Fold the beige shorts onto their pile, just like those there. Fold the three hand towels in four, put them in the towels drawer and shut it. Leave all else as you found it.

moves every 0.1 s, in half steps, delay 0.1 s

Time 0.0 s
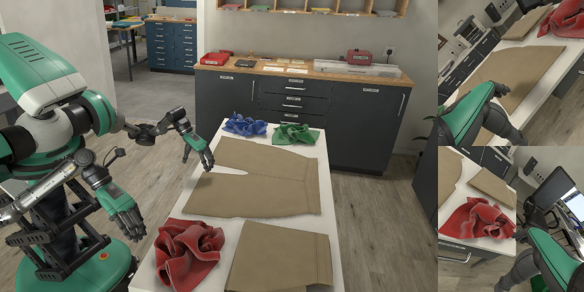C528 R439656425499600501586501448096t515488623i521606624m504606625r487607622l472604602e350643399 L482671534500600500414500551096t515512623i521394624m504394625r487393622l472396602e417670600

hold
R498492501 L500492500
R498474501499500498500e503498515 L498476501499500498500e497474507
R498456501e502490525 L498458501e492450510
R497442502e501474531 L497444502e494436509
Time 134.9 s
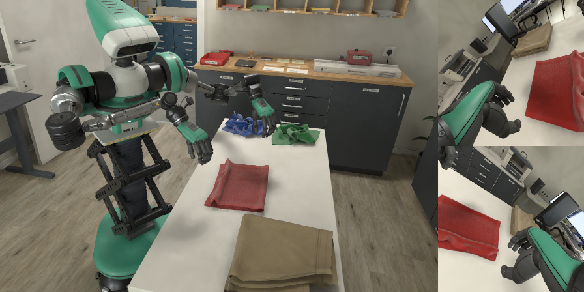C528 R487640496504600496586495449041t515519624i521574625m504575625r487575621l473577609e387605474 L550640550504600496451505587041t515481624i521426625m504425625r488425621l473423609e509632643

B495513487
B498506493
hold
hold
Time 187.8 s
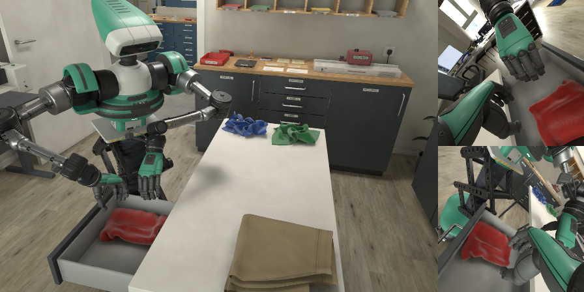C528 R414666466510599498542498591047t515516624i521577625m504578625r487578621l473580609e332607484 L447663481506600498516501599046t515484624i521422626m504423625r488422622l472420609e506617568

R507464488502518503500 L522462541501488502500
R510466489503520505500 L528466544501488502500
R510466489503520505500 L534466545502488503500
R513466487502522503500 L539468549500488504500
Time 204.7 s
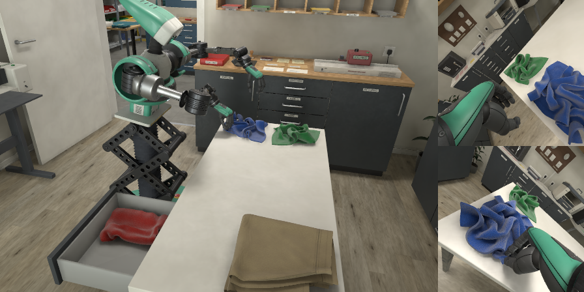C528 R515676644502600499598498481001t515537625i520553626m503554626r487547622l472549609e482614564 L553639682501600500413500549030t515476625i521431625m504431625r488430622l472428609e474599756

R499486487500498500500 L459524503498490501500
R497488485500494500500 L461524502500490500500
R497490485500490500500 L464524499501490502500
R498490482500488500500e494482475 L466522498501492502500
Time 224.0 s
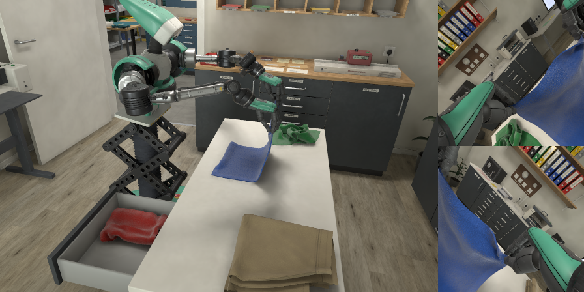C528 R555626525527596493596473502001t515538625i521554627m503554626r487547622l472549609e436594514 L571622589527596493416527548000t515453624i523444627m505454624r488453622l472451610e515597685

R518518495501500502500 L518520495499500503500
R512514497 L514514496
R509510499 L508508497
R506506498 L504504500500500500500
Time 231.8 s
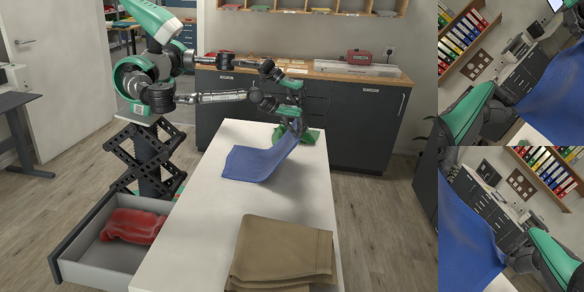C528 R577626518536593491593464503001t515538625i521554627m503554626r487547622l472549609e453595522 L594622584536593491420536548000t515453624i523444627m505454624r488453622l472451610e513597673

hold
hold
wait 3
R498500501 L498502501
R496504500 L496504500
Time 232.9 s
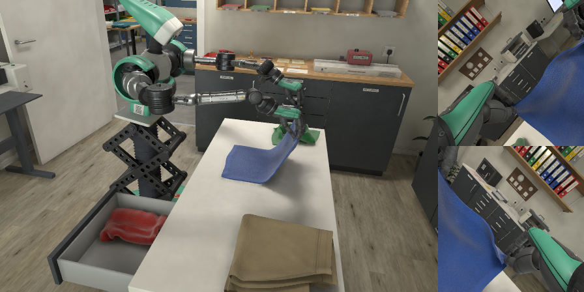C528 R575628519535593491594465503001t515538625i521554627m503554626r487547622l472549609e450596520 L592624585535593491419534547000t515453624i523444627m505454624r488453622l472451610e514598675

R469520511502500506500 L469520511502500506500
R466518510502500506500 L466520510503500505500
R463518509 L463520509502500506500
R460516509502500503500 L460518512502500506500
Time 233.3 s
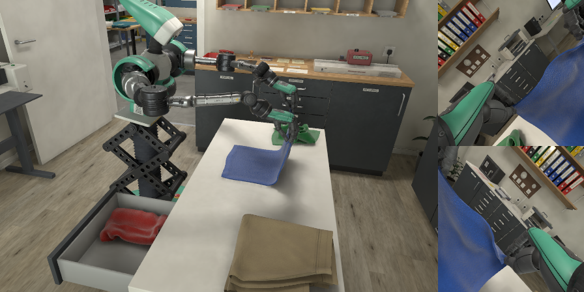C528 R568633521531595492595469502001t515538625i521554627m503554626r487547622l472549609e445597517 L585629586531595492418531547000t515453624i523444627m505454624r488453622l472451610e515601680

R457516511500500504500 L455514512
R455512512500500504500 L451514512502500503500
R451512512502500503500 L448514515e502502529
R449510514502500503500e455494486 L448514515500500504500
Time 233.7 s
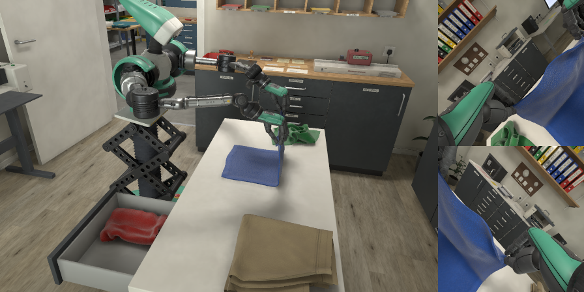C528 R559636523529596492596471502001t515538625i521554627m503554626r487547622l472549609e436598514 L575632589529596493417528548000t515453624i523444627m505454624r488453622l472451610e515602686

R449512514500500504500 L445514514500500504500
R449512514500500504500 L445514514500502504500
R451516512 L448516515502502503500
R455516512502498503500 L452518514502500503500
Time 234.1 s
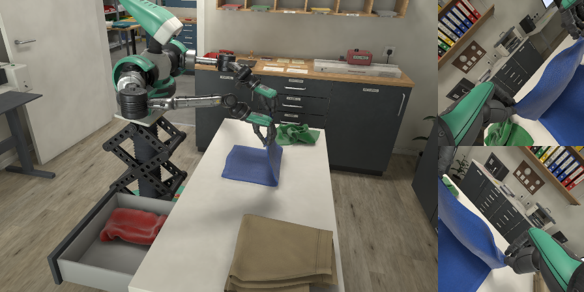C528 R548639526526596493596474502001t515538625i521554627m503554626r487547622l472549609e427597512 L563636592527596493416527548000t515453624i523444627m505454624r488453622l472451610e515604692

R457520511 L453522511500500504500
R459524510500500504500 L455526512
R462528510 L457530511502500503500
R462532510 L457536511e499510510
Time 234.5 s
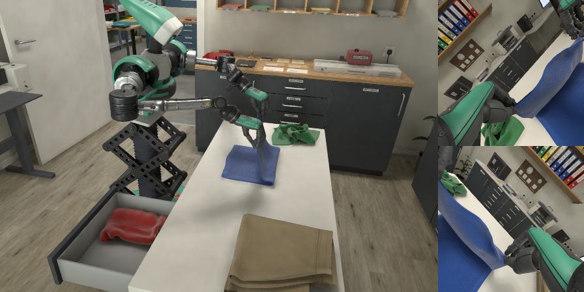C528 R538644528524597493597476502001t515538625i521554627m503554626r487547622l472549609e420598510 L553641595525597493416525548000t515453624i523444627m505454624r488453622l472451610e515607695

R463536509501500502500 L459540510e498512511
R463540509502500503500 L462540510499500503500e498518511
R465540508 L462542510500500504500e497518509
R469540508 L466544510
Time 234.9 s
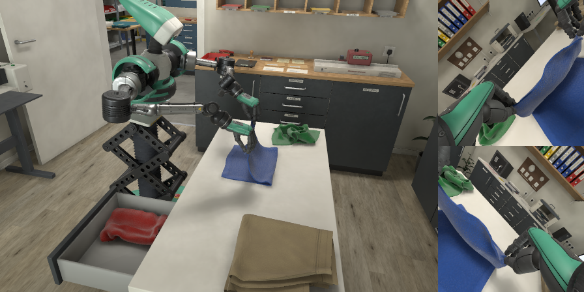C528 R530652530523597494597477502001t515538625i521554627m503554626r487547622l472549609e413600510 L544650597523597494415523548000t515453624i523444627m505454624r488453622l472451610e514611698

R475534506501500502500 L471536507501500502500
R480528506 L477530505
R488518503 L485520503
R494512502 L491512504501500502500
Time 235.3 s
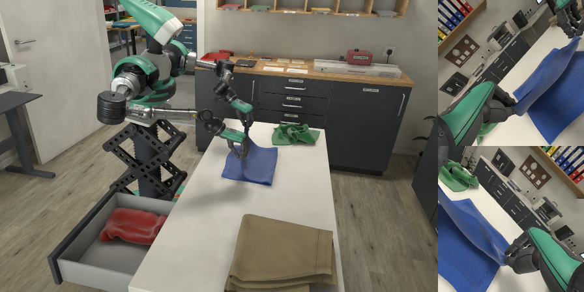C528 R525659532522597495597478502001t515538625i521554627m503554626r487547622l472549609e410601510 L539657598522597494415522548000t515453624i523444627m505454624r488453622l472451610e513614699

R497506502 L496504500
hold
L500500500
hold
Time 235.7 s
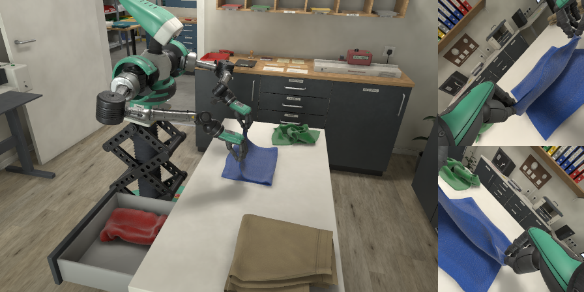C528 R525660532522597495598478502001t515538625i521554627m503554626r487547622l472549609e410601510 L538658598522598495415521548000t515453624i523444627m505454624r488453622l472451610e513615698

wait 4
L498500501499500498500
R496502500499500498500 L493504500498500497500
R488508500498500497500 L487510501498500494500
R479516501498500494500 L479518501498500489500
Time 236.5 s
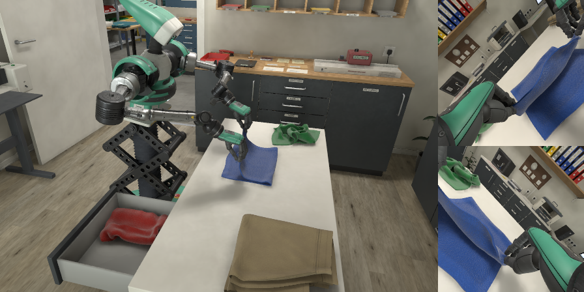C528 R524661532523597494597477502001t515538625i521554627m503554626r487547622l472549609e409601510 L537659598524597494416524548000t515453624i523444627m505454624r488453622l472451610e513616699

R473520503498500489500 L472524501496500486500
R474524505497500488500 L469528501495500484500
R476526503497500488500 L472530501496500483500e494518494
R479526504498500489500 L476530503496500483500e496516493
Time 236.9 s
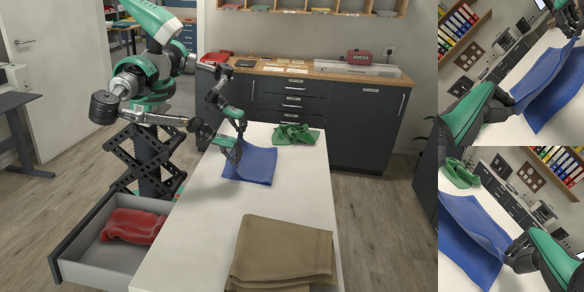C528 R519666533531595492595469502001t515538625i521554627m503554626r487547622l472549609e403601511 L531665599535593491419535547000t515453624i523444627m505454624r488453622l472451610e512620698

R481526503498500489500 L479528504495500484500
R485526503497500488500 L479530504495500484500
R487526501497500488500 L483528504496500483500
R488528500495500489500 L485528503496500483500
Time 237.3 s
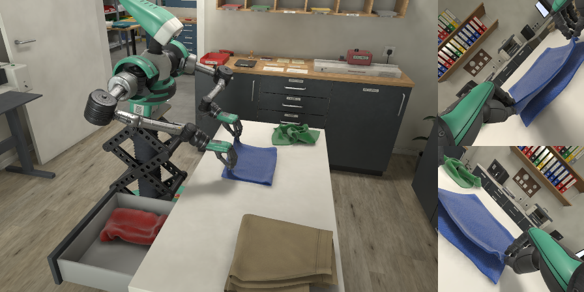C528 R516671533539591490592461503001t515538625i521554627m503554626r487547622l472549609e401602511 L528671599546588488424546546000t515453624i523444627m505454624r488453622l472451610e510625697

R490526499495500489500 L488526503496500486500
R493522500499500491500 L491522504496500491500
R497514499498500494500 L496514500497500492500
R500506500 L498508501
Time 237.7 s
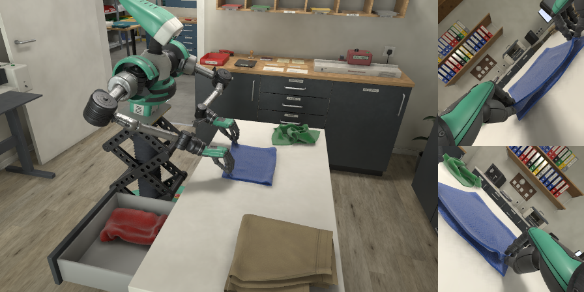C528 R514676533545589488589455504001t515538625i521554627m503554626r487547622l472549609e401603511 L526676599554583486428553545000t515453624i523444627m505454624r488453622l472451610e509629696

hold
hold
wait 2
R498498501t504533484i498477490 L498498501t504470484i496523490m500505497
R496498500t503523489i499486494m501494496r500505501l499505501 L497498502t503481491i497513495m500499499r499495500l499495500
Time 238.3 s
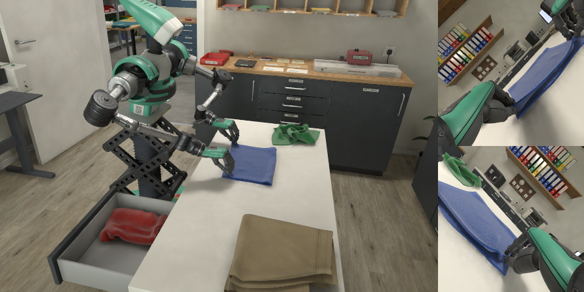C528 R514676533545588488589455504001t515538625i521554627m503554626r487547622l472549609e401603511 L526676600554583486429554545000t515453624i523444627m504454623r488453622l472451610e509629697

R493498500t501504497i500501498m501505498r500510500l499511501 L495498503t501504498i498500497m500487501r499488500l499487501
R493498500t500490500i500512499m501511500r499521502l500516500 L494498502t501516500i498490498m499482502r499481500l500481500
R494498502t500487501i500511499m501512500r500515500l500516500 L494498502t501518501i499487499m500485502r500485500l500487500e502494496
R494500502t499486501i500512499m500509500r501509499l501509499 L494498502t501522501i499490499m500485502r501491500l501494499
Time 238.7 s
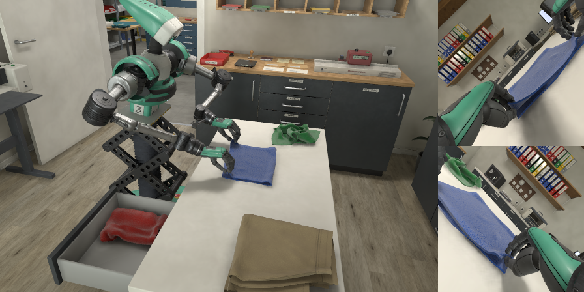C528 R513676533545588488589455504017t516532624i521563626m504564626r487565623l472565610e400602512 L525676600554583486429554545014t515465624i521434626m504438625r487436622l471434610e509628697

R493500500t499494500i500505499m500504499l501505499 L495498503t500511501m500489501r501496500l501496499
R493498500t500499500i500502500 L495500503t500504501
Ri500499501m500499500r500501500l500501500 Lt500499500m500495500
Li500502499m501498500
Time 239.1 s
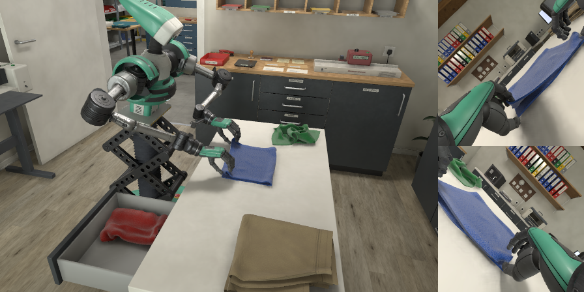C528 R512676533545588488589455504027t515526624i521568625m504568625r488568622l473570609e399602512 L524676601554583486429554545032t515475625i521429625m504428625r488432622l472430609e509628697

L500498500i500503499m501500500
Lm500502500
Li500503500m500502500
Lm500503500
Rt500499500i500501500m500501500r500501500l500501500 Lt500504500i499497501m500498500r500495500l500495500
Rt500493500i500507500m500507500r500507500l500507500 L498500501t500510500i499489501m500490500r500490500l500491500
R498500501t500488500i500512500m500512500r500511500l500512500 Lt500513500i499483500m500484500r500489500l500488500
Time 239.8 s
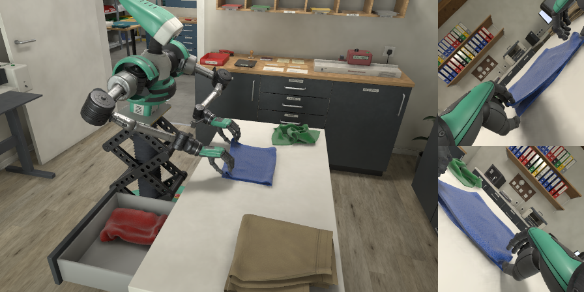C528 R512676533545588488589455504027t515526625i521568626m504568625r488569622l472571609e399602512 L524676601554583486429554545032t515476624i521430625m504429625r488429622l472427609e509628697

R494500502t500487500i500513500m500513500r500511500 L495500503i500484499m500486499r500491500
R490500499501500502500t500492500m500508500r500508500l500507500 L492498503i500489499m500491499l500494500
R488498500l500504500 L488498503t500504501
R487496501502500503500 L484498505501500502500t500504500i500498500m501500500l500499500
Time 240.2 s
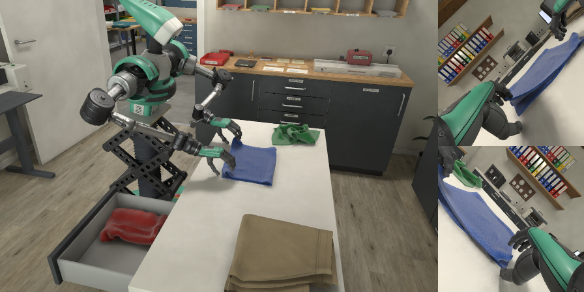C528 R510676533545589488589455504054t515513625i521581626m504581625r488581622l472583609e397601512 L523675601554583486429554545059t515486624i521413624m504412625r488418622l472416609e508629697

R484496501500500504500 L483498506t500504500i500501500m501502500
R482494502500500504500 L483496506501500502500t500504500i500502501m500504501
R485492503500500504500 L485494507i500503501m500505501
R487492501500500504500 L487490506499500503500i500503501m500505500
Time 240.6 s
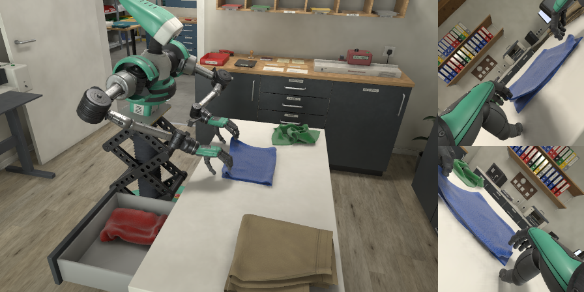C528 R507675534542590489591458503055t515512625i521582626m504582625r488582622l472585609e394600513 L519675602553584487428552545061t515489624i521414625m504413625r488418622l472416609e508629697

R491490501502498506500 L492490505500500504500t500499500i500503500m500504500
R496490500502494506500 L497490507503502505500t500498500i500503500m500503500
R498486501498492508500 L502486506504504507500
R501482502497488509500 L504480507505506511500
